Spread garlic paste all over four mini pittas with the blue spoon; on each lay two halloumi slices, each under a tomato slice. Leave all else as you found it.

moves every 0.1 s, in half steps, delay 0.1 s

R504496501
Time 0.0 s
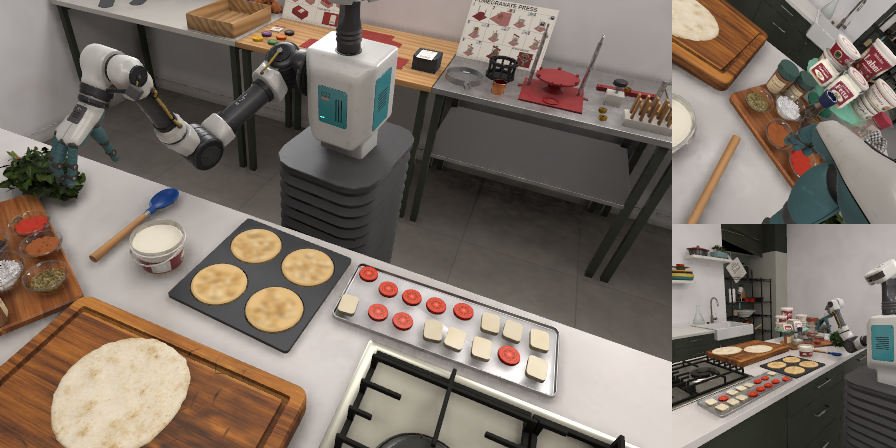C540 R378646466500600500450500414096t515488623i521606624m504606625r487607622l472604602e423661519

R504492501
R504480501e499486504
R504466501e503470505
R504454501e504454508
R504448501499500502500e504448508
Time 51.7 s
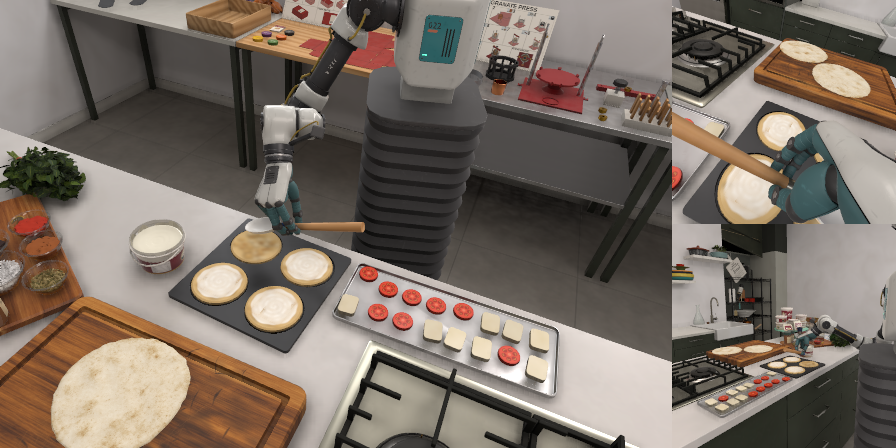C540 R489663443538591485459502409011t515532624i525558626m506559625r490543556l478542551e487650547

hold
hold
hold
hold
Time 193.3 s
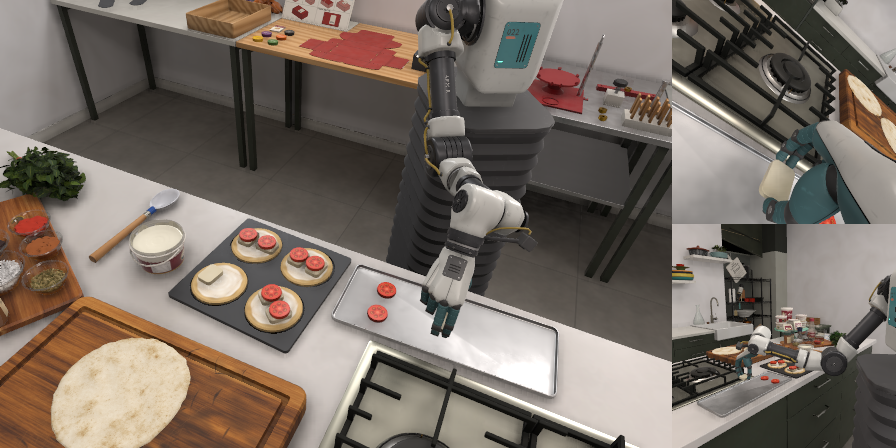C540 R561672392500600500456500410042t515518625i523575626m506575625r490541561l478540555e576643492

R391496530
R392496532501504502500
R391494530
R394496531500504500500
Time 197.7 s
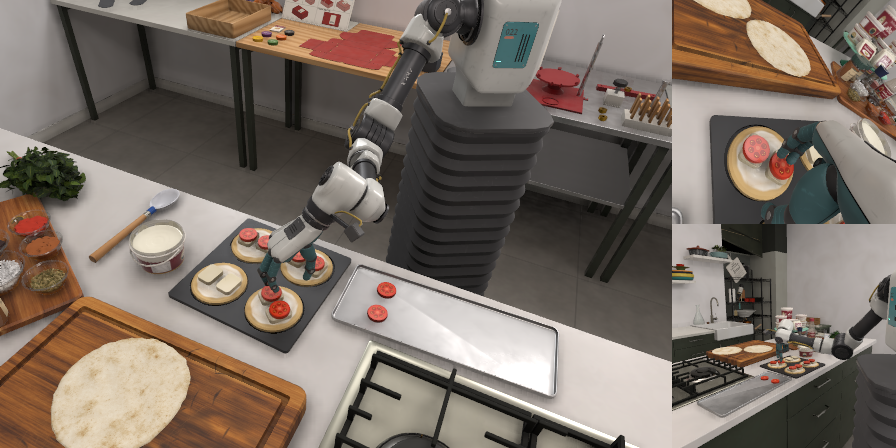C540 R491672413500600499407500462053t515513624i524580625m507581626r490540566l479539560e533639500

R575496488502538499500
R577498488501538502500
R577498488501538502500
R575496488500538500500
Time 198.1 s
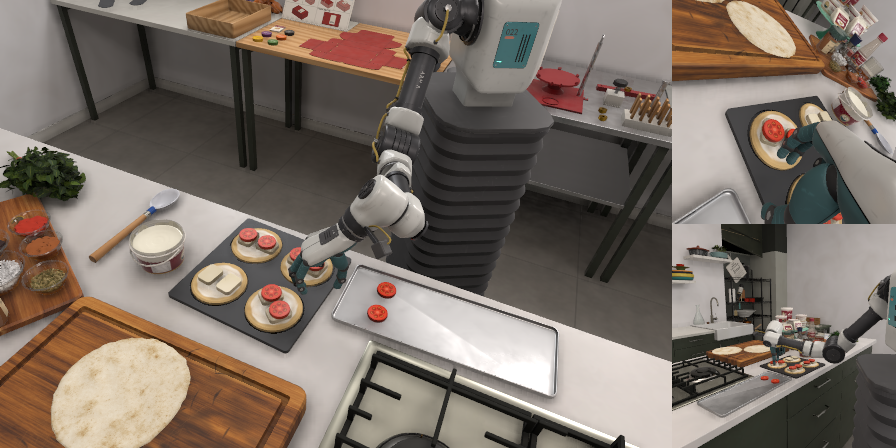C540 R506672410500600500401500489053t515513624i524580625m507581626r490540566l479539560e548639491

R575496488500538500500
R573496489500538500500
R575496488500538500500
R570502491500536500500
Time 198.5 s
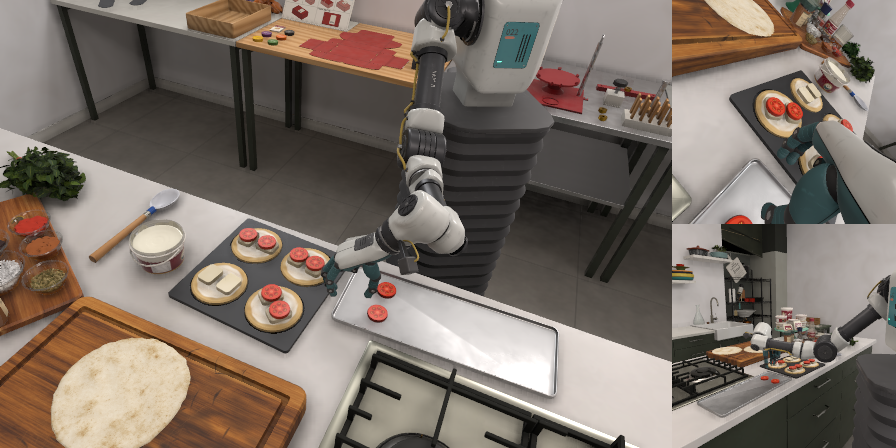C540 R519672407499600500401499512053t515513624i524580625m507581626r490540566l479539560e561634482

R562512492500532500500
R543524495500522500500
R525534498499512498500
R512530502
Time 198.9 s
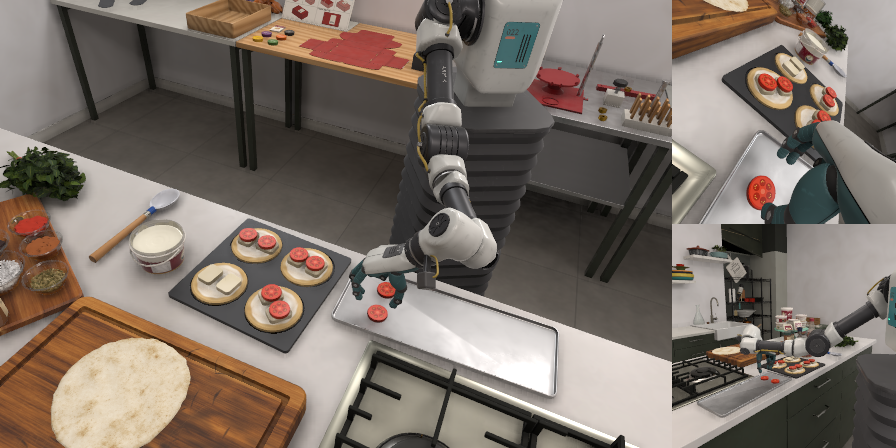C540 R533675405499600500407499537053t515513624i524580625m507581626r490540566l479539560e569627476

R503514503500502500500
hold
R501496502500500500500
hold
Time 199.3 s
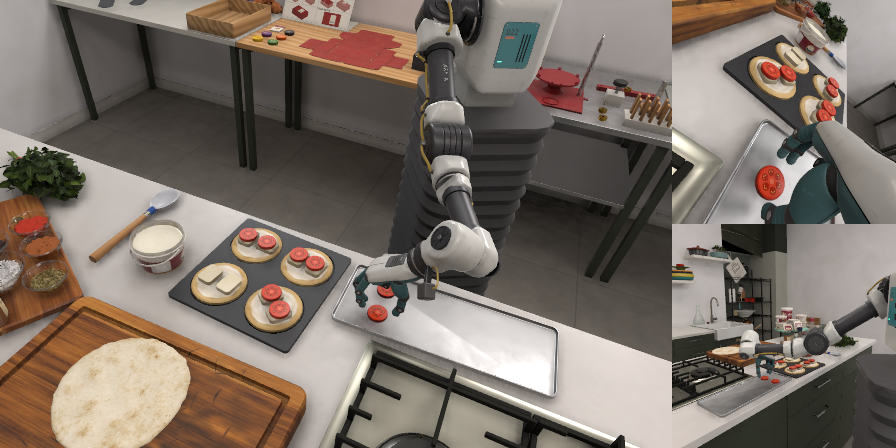C540 R534679405500600500408499539053t515513624i524580625m507581626r490540566l479539560e570626475

R501498502
R502514504
R502528506
R502522506
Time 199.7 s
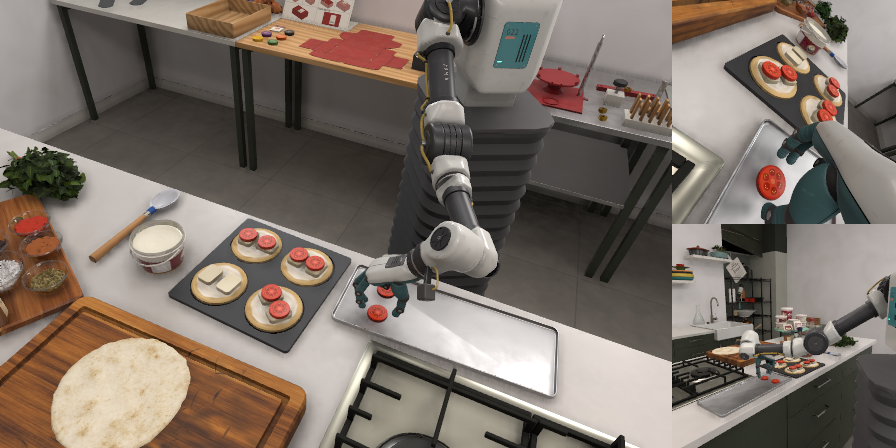C540 R534680405500600500408500539053t515513624i524580625m507581626r490540566l479539560e570625474

hold
Rm499500500
hold
hold
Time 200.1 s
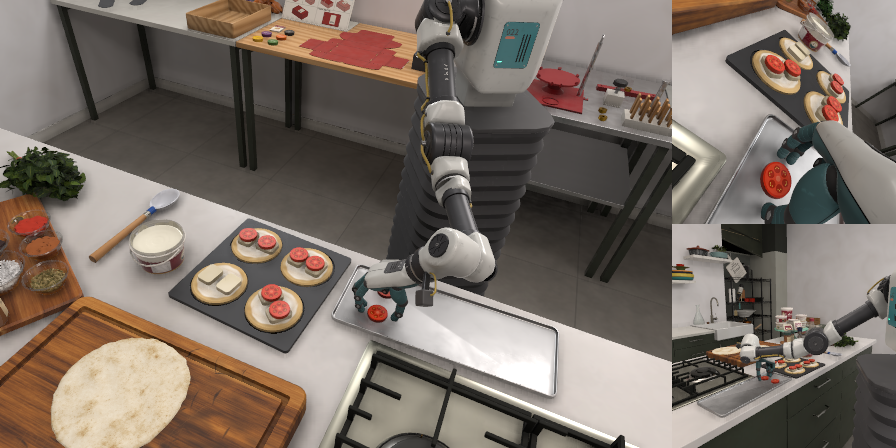C540 R534684405500600500408500539053t515513624i524580625m507581626r490540566l479539560e570625474

hold
hold
R501498502
hold
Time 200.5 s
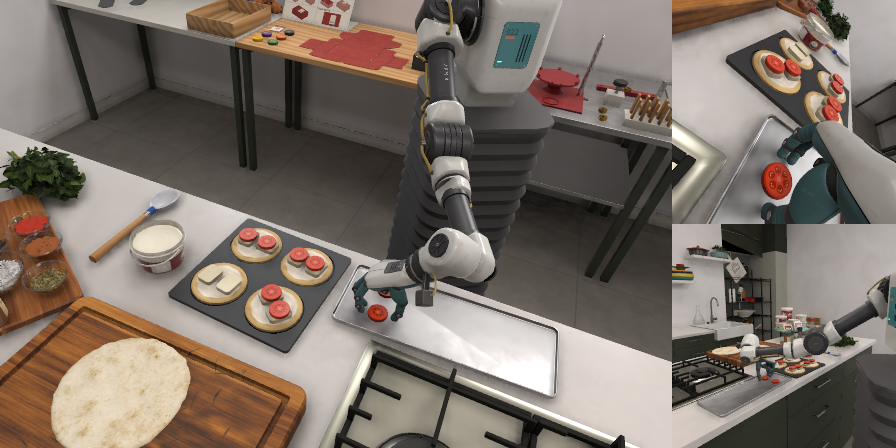C540 R534684405500600500408500539053t515513624i524580625m506581625r490540566l479539560e570625474

hold
hold
Rt500503500i500498500m501497500
Rt500505500i500495500m501495500
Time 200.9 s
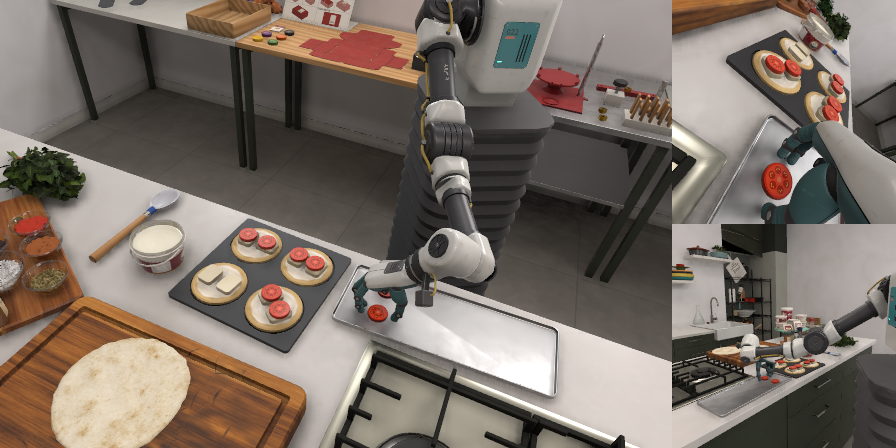C540 R534684405500600500408500539053t515513624i524580625m506581625r490540566l479539560e570625474

Rt500505500
Rt500505500i500495500m500495500
Rt500504500i500495500m500495500
Rt500504500i500495500m500495500
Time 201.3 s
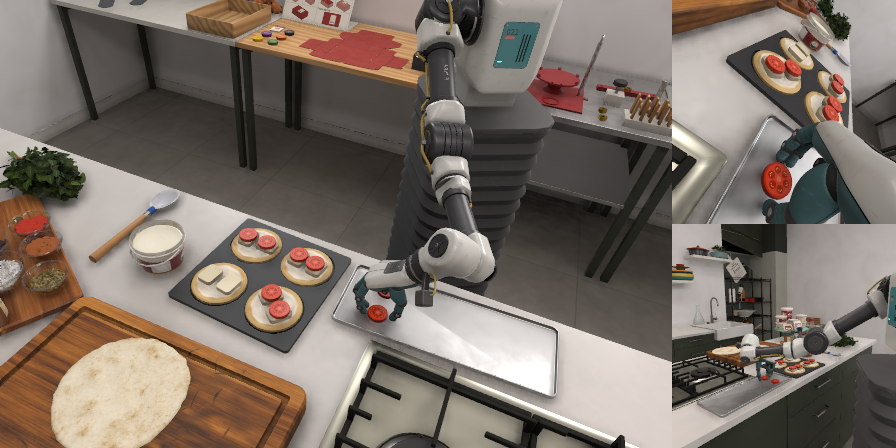C540 R534684405500600500408500539044t515516624i524575625m507576625r490540566l479539560e570625474

Rt500504500i500495500m500495500
Rt500501500i500495500m500495500
Ri500499500m499500500
Rt500505499i500499499m500499499r500500499l500500499
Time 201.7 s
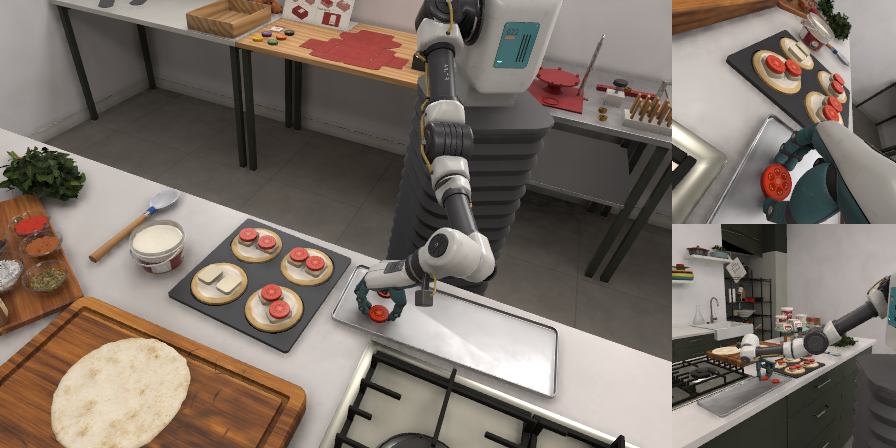C540 R534684405500600500408500539038t515518625i524571626m507571625r490540566l479539560e570625474

R502498504t500506499r500500497l501500497
R502484504i500498500m500498500
R502464504r500500497
R493444503500496500500m500497500r500501498l500501498
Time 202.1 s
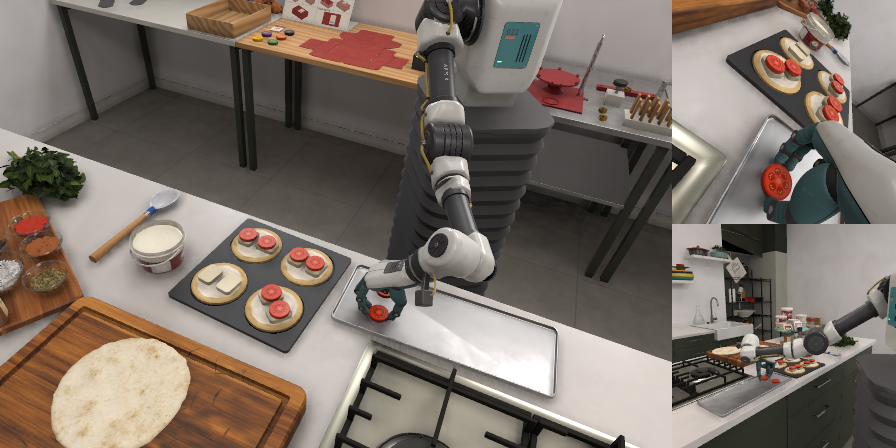C540 R534684405500600500408500539037t515519624i524571625m507571625r490540564l479539558e570626475

R483438507500492500500m500497499r500501498
R462452513500482500500
R442472517500472500500
R424488520500466500500
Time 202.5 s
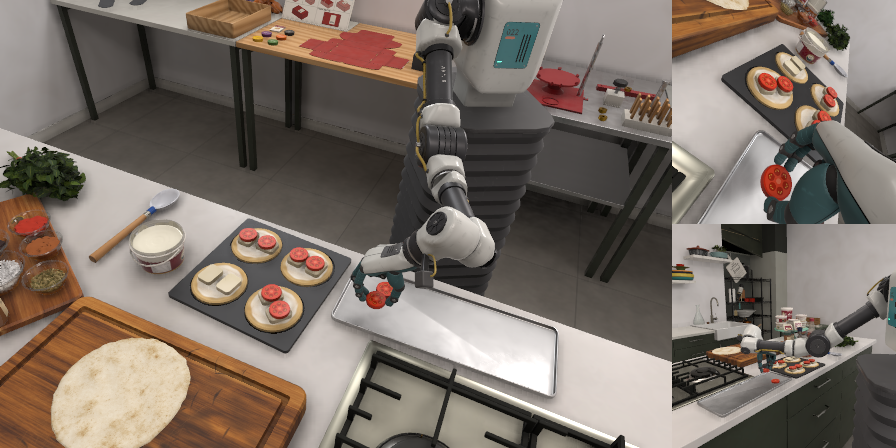C540 R530673406500600500406500533036t515519624i524570626m507570625r490541561l479540556e567629477

R418494521500462500500
R414496522501460502500
R415498524498460501500
R415496524498460501500
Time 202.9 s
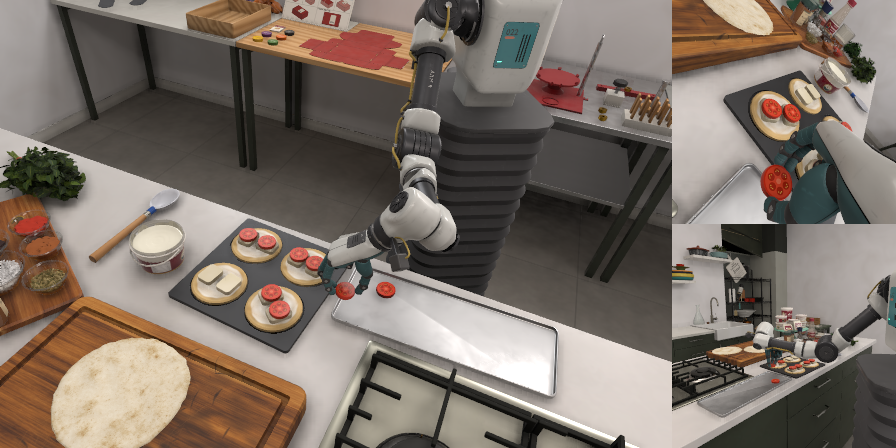C540 R516672409500600501401500511036t515519624i524570626m507570625r490541561l479540555e555637486

R415496524500460500500
R416496522500460500500
R414496522498460501500
R414496522498460501500
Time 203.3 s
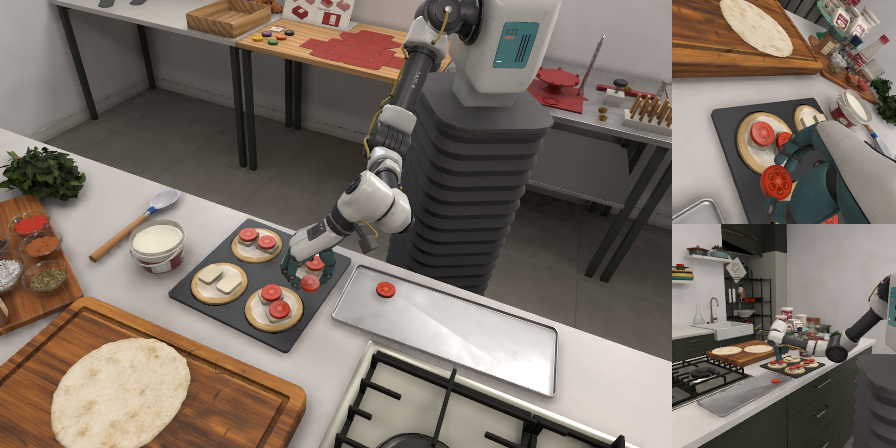C540 R496672414500600501402500480036t515519624i524570626m507570625r490541561l479540555e539640496

R414494522500460500500
R416494522500460500500t501505500
R417496523498460501500
R417496523498462501500
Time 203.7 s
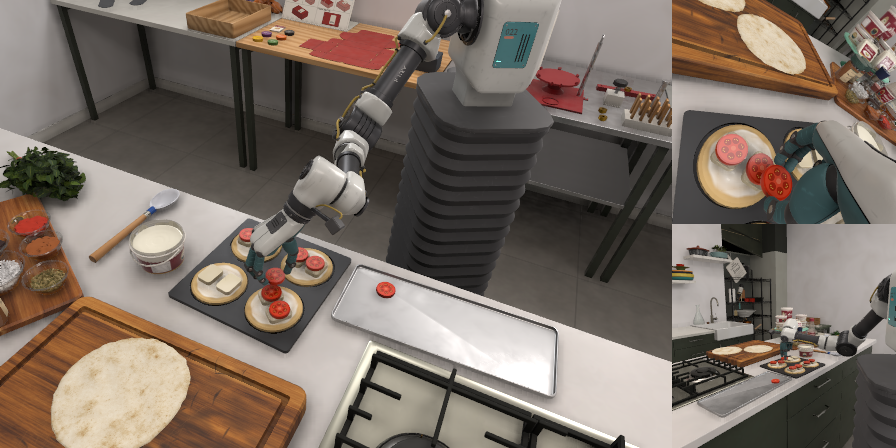C540 R478672418500600501412500453036t515519624i524570626m507570625r490541561l479540555e522636507

R415496524500460500500
R414494522500460500500
R414496522500460500500
R424500520498464501500
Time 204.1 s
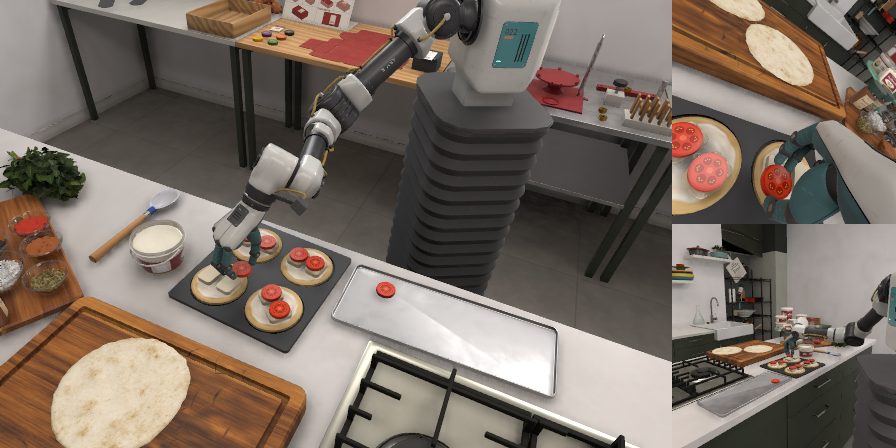C540 R460672422500600501429501430036t516520625i524570626m507570625r490541561l479540555e508627515

R436510518498470501500
R456522514498480501500
R480532508500488500500
R495526504
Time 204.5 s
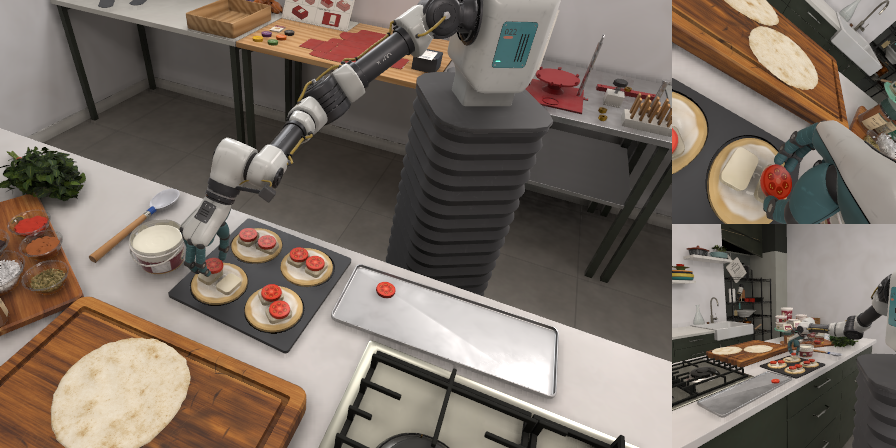C540 R446675425500600500445500416036t516520625i524570626m507570625r490541561l479540555e505621513

hold
hold
hold
hold
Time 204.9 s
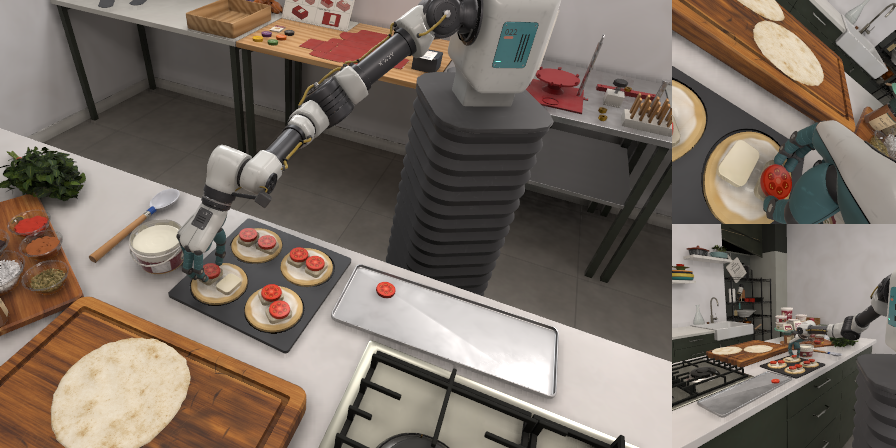C540 R445679425500600500447500415036t516520625i524570626m507570625r490541561l479540555e506621511

Rt500503499
R503494503t500502500i500499500m500499500
Rt500499500i500501500m500501500
R505490502t500498500i500503500m500503500
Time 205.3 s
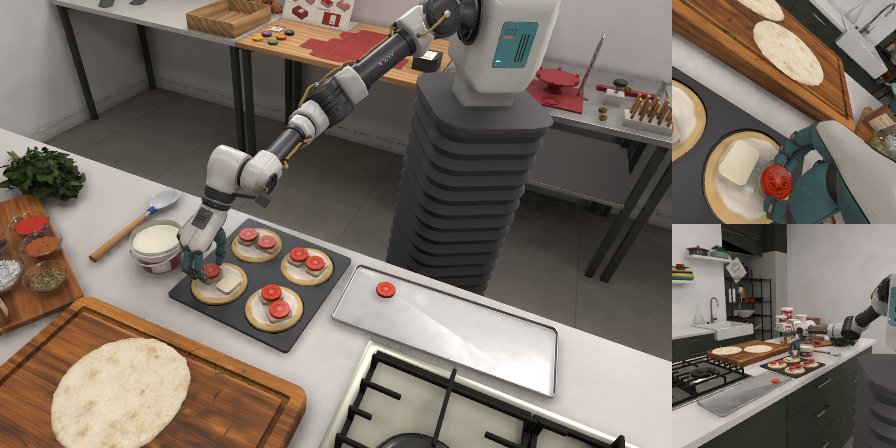C540 R445678425500600500447500415036t516519624i524570626m507570625r490541561l479540555e506621511

R509478501t500496500i500505500m500505500
R516464502498504501500t500493500i500509500m500509500r500500502l500500501
R536464503500510500500t500496500m500507500l500499502
R561472501500516500500l500499503
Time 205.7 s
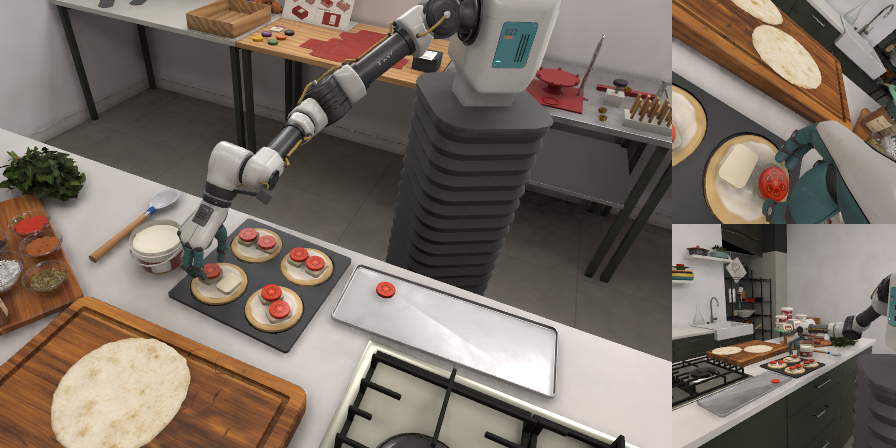C540 R446675425500600500446500416045t515515625i524575626m507575625r490541561l479540556e504621513

R586484499500522500500i500501500r500500502
R605492498500528500500r500500502
R615498496500530500500r500500502l501500501
R616496493500530500500
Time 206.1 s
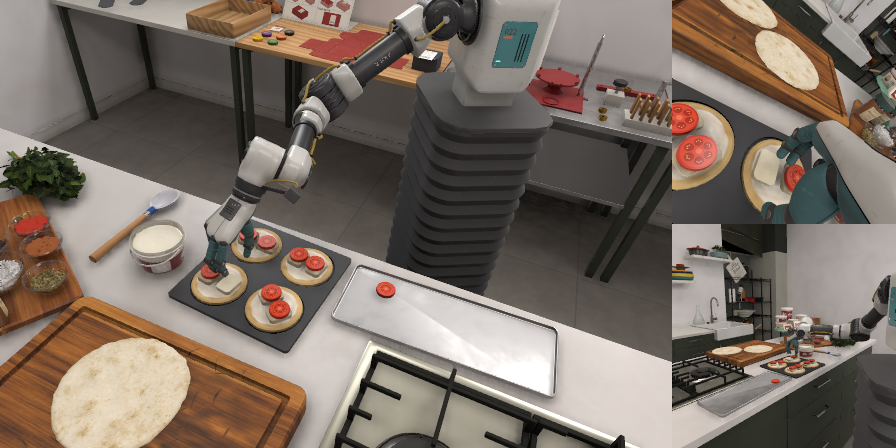C540 R459672425499600500437500423052t515513624i524580626m507580625r490541564l478539558e504625521

R614498494499530498500r500499501
R614498494501530497500r500499501
R614498494502530499500
R614496494502530499500
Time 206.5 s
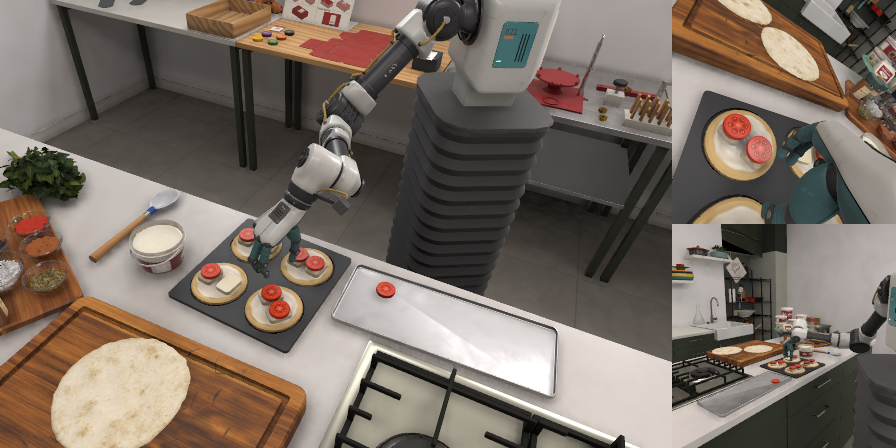C540 R482672424500600499422499438052t515513624i524580626m507580625r490540565l479539559e516637519

R614498494500530500500
R614498494500530500500
R614498494502530499500
R612498495502530499500
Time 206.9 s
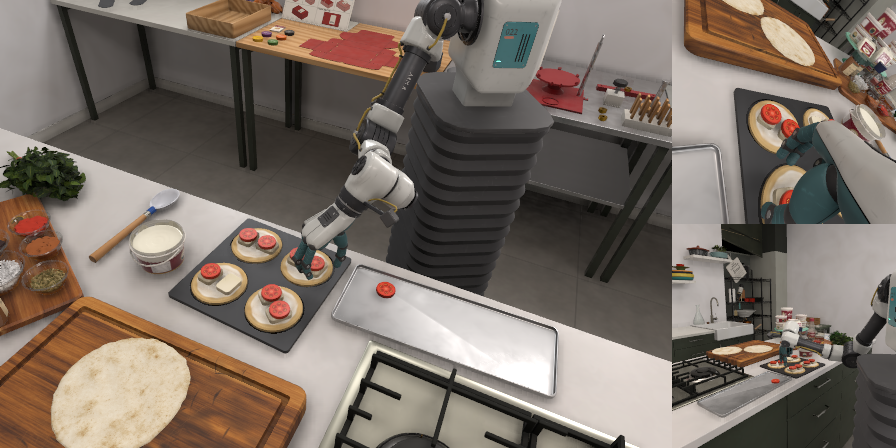C540 R505672423500600499410499456052t515513624i524580626m507580625r490540566l479539559e538648510

R613498497500530500500
R607500497501528502500
R590506498500524500500
R568518498500518500500
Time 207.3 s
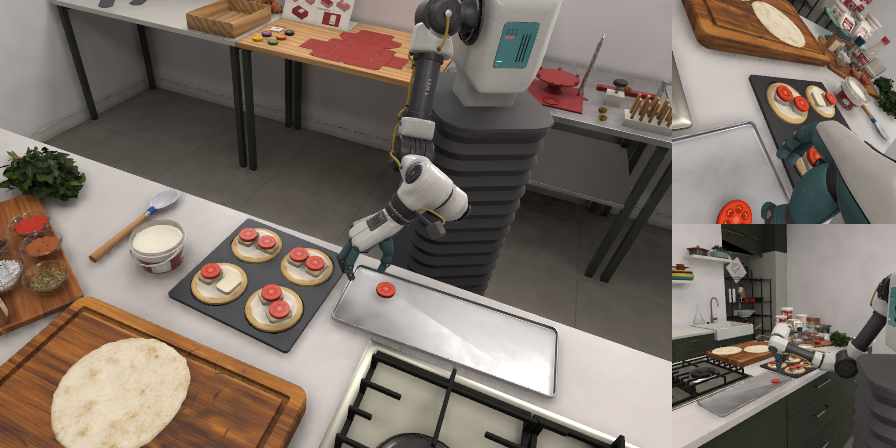C540 R530672422500600500402500479052t515513624i524580626m507580625r490540566l479539559e562650503

R541532500502512499500
R518536501
R505524502
hold
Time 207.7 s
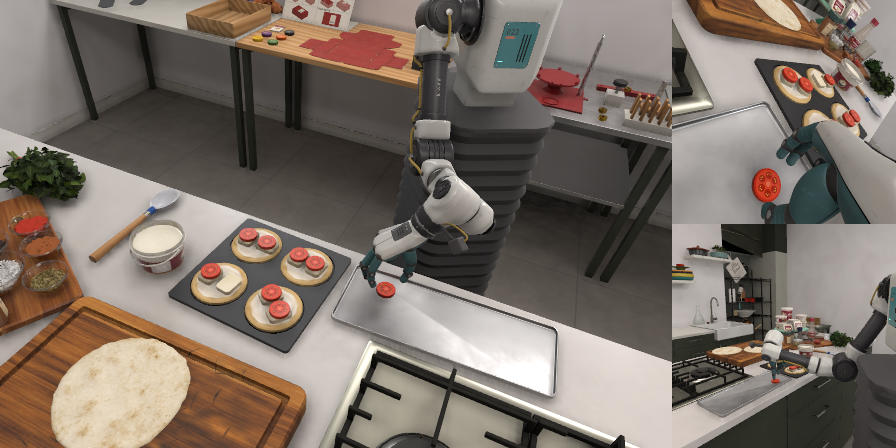C540 R540678421500600501401500488052t515513624i524580626m507580625r490540566l479539559e571650502

hold
hold
R502514504
R502530504
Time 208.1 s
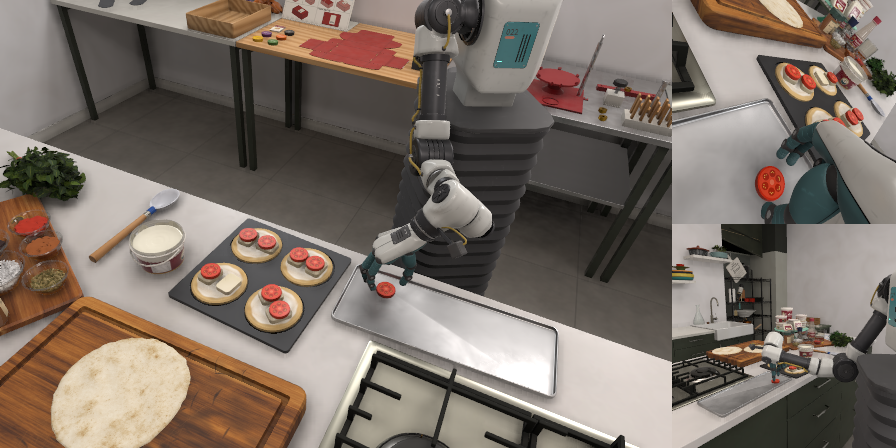C540 R540679421500600501401500488052t515513624i524580626m507580625r490540566l479539559e571650502

R502526504
hold
hold
Rt500505500i500495500m500495500
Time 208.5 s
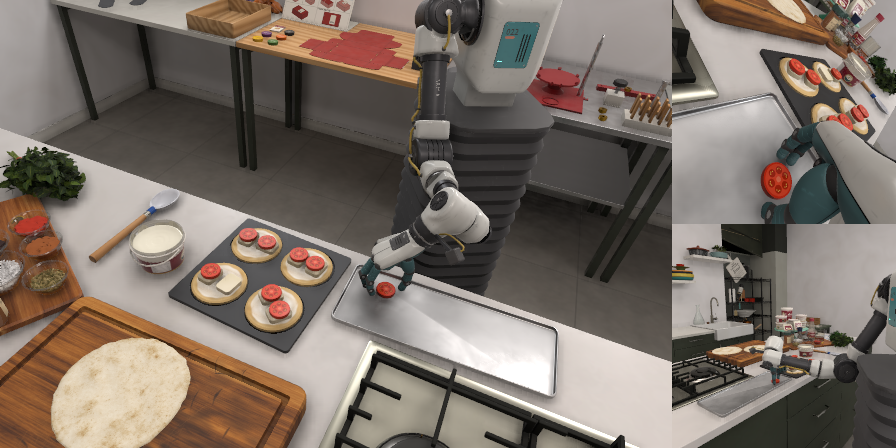C540 R540684422500600501401500488051t515513624i524579626m507580625r490540566l479539559e571651503

hold
Rt500505500m500495500
Rt500505500i500494500m500495500
Ri500494500m500495500
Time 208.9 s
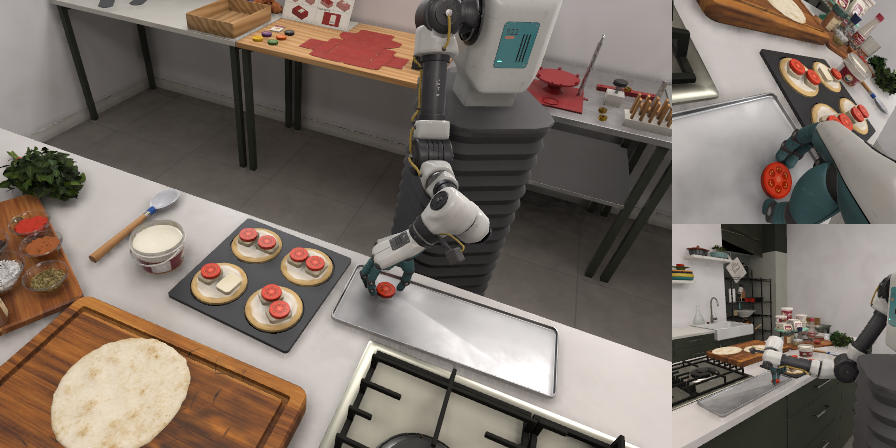C540 R540684422500600500401500488044t515517625i524576626m507575625r490540566l479539559e571651503

Rt500504500i500494500m500495500
Rt499500500i500493500m499500500
Rt500503499i499497499m500499499
R503496501t500506499m500498499r500501498l500500499
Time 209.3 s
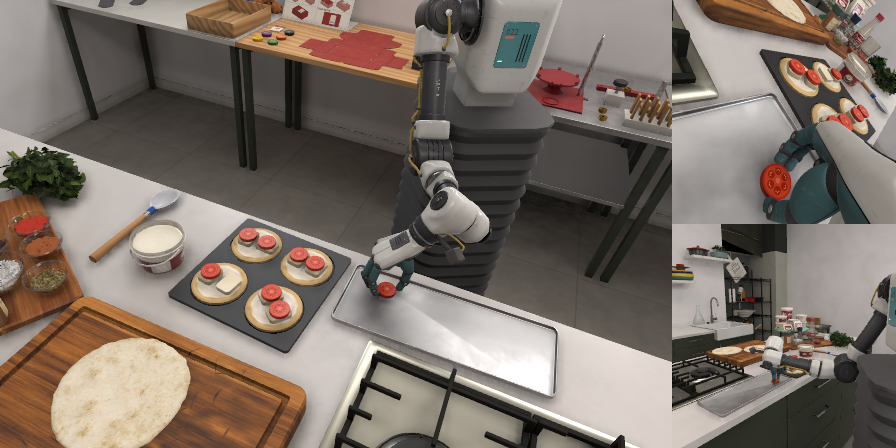C540 R540683422500600500401500488038t515518625i524572626m506571626r490540566l479539559e571651503

R503480501t501507499i499498499m500497499r500500497l500500498
R501460502l500500497
R492444501498498501500i500497500r500500497
R481442501498494501500l500501498
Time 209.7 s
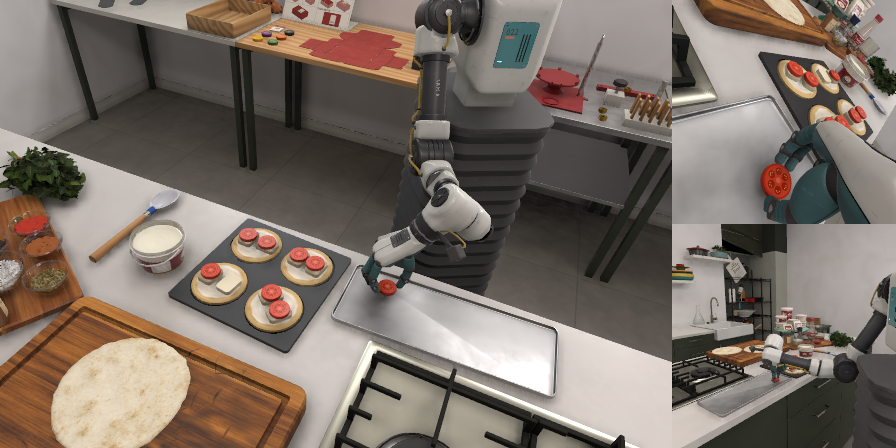C540 R540680421500600501401500488037t515520624i524571625m506571625r490540563l479539557e571651503

R457456500500486500500
R431474500500480500500
R408488501500472500500
R399496501500468500500
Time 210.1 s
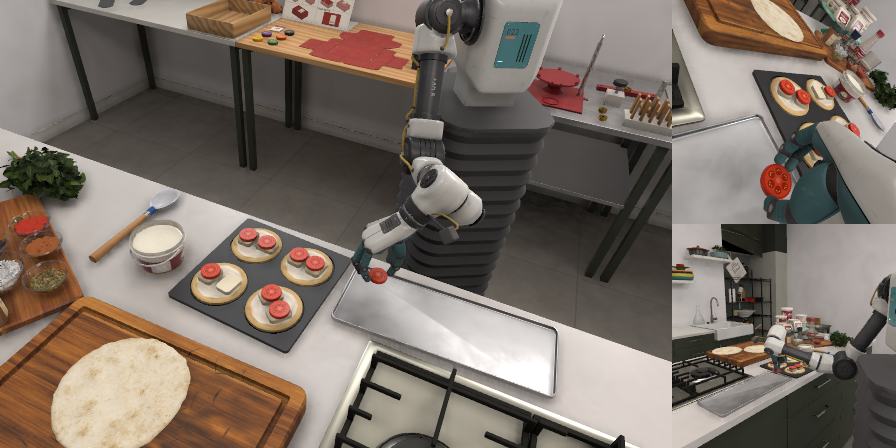C540 R531672421500600500402500479036t515520624i524571626m506571625r490540561l479540555e563650502

R392496501500466500500
R392496501500466500500
R394494500498468501500
R392494499498468501500
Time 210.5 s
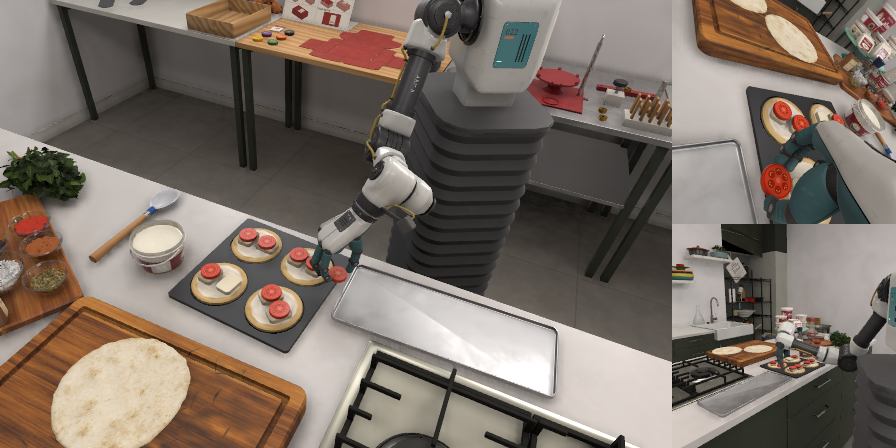C540 R510672421500600501410501457036t515520624i524571626m506571625r490540561l479540555e541648508

R392496499498468501500
R392496499498466501500
R394496500500466500500
R394494500500466500500
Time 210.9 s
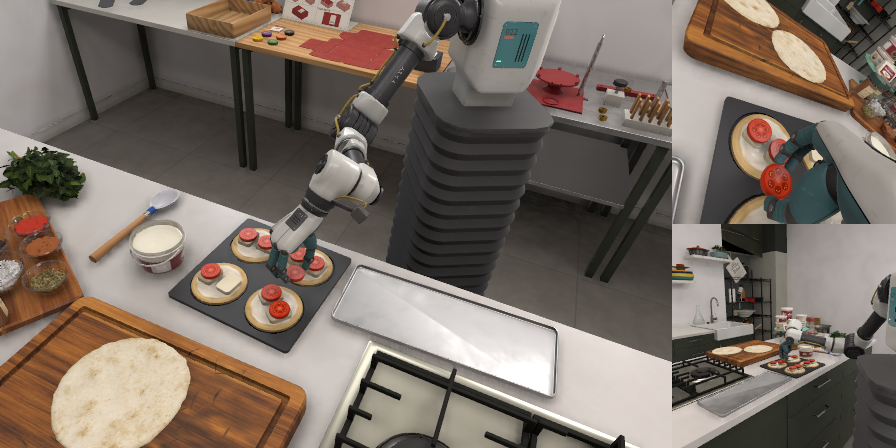C540 R487672420500600500422500438036t515520624i524571626m506571625r490540561l479540555e520639514

R393494498498468501500
R396498500498468501500
R413506499498474501500
R437516500498480501500
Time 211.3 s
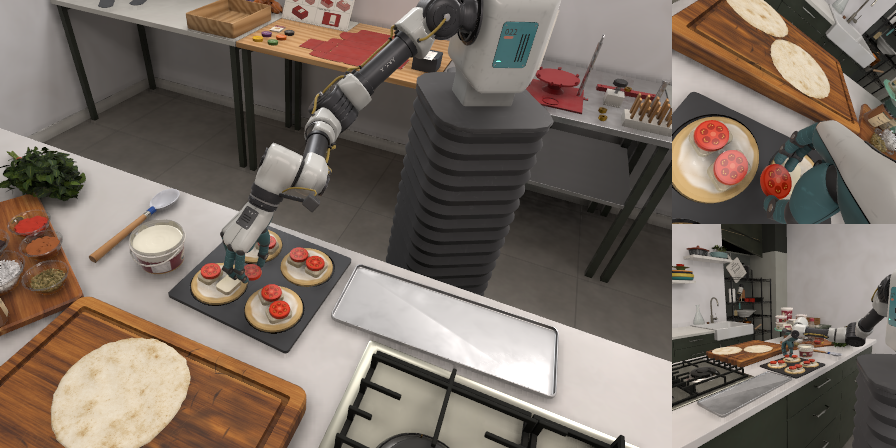C540 R468672420500600500436500423036t515520624i524571626m506571625r490540561l479540555e509627515

R466528501498488501500
R486530502
R499522503
R503506501501500502500
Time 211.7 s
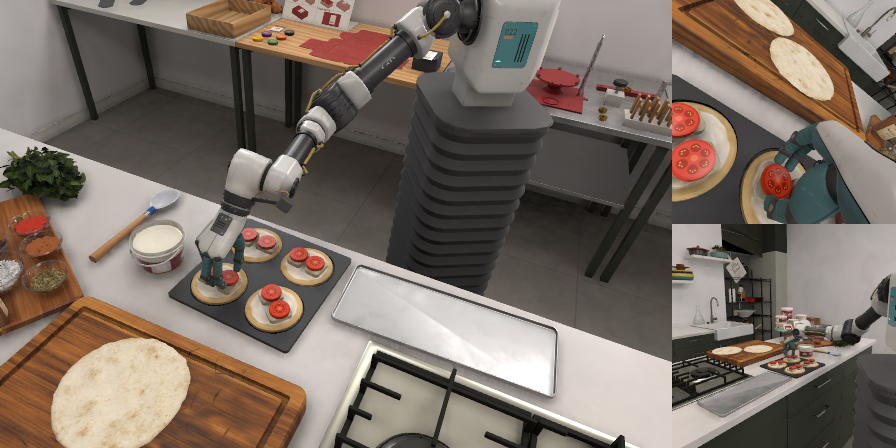C540 R456677419500600500447500415036t515520624i524571626m506571625r490540561l479540555e509625510

hold
hold
hold
R503494503t500502500i500499500m500499500
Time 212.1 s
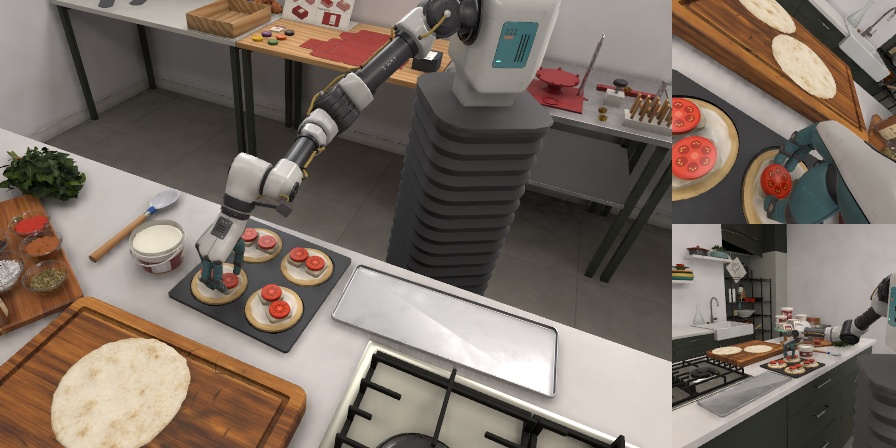C540 R456679419500600500447500415036t515520624i524571626m506571625r490540561l479540555e510626510

Rt500501500i500500501m500499500
R502492504t500498500i500502500m500502500
R502490504t500496500i500504500m500504500
R503478501t500489500i500513499m500512500r500500501l500500501
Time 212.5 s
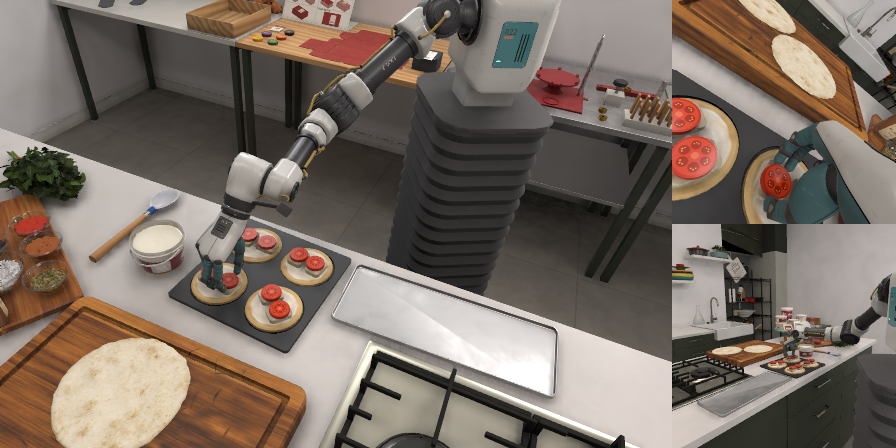C540 R456678419500600500447500415037t515519624i524571626m506571625r490540561l479540555e510626510

R503460501t500482500i500520499m500519500r500500502l500500502
R503436501t500486500i500516499
R503418503r500500502l500500502
R502402504r500500502
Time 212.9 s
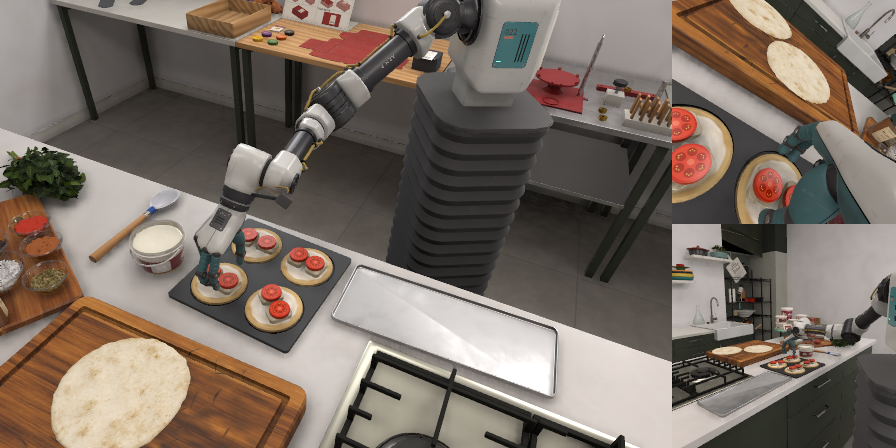C540 R456672419500600500447500415071t515504625i524590625m506588625r490540563l478540557e507623511

R502400504m500501500r500500502
R503416503r500500502l500500501
R503440503
R503468501
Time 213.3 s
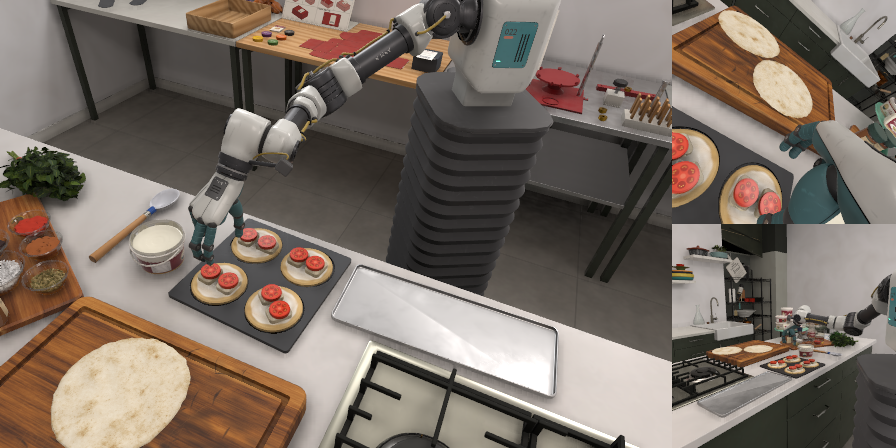C540 R456654419499600500447500415075t515501624i524592625m506591625r490540565l478540558e501616514

R503486501l501499501
hold
hold
hold
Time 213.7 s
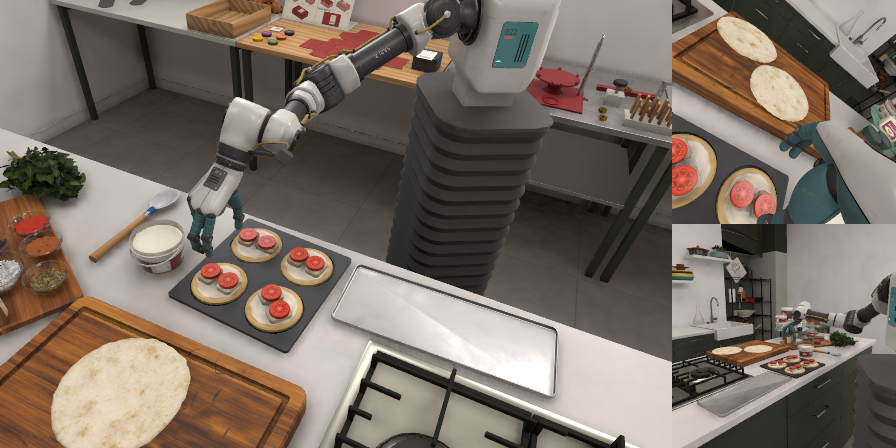C540 R456650419500600500447500415075t515501624i524592625m506591625r490540566l479539559e500614514

hold
hold
hold
hold
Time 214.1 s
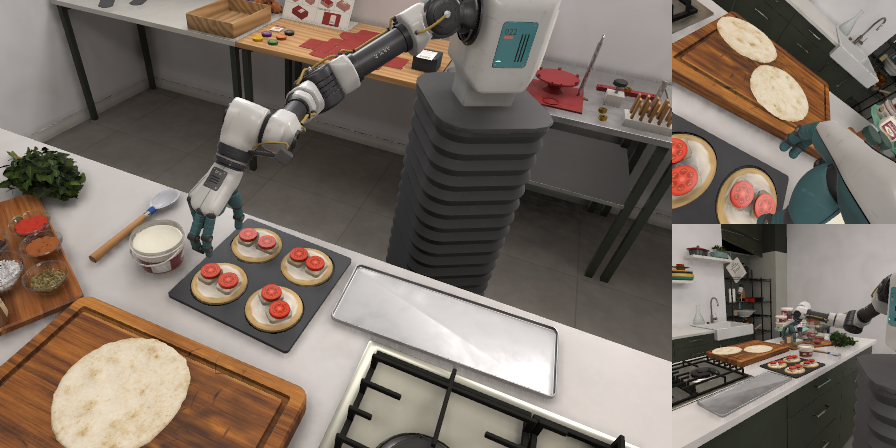C540 R456650419500600500447500415075t515501624i524592625m506591625r490540566l479539560e500614514

hold
hold
hold
hold
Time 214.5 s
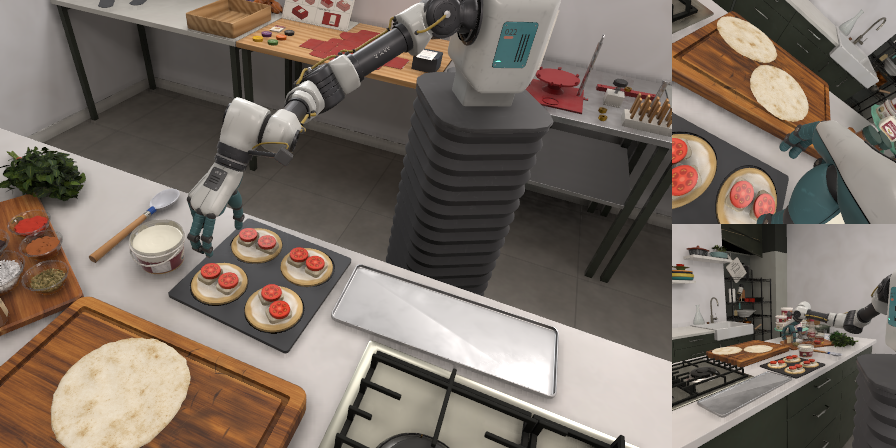C540 R456650419500600500447500415075t515501624i524592625m506591625r490540566l479539560e500615514

hold
hold
hold
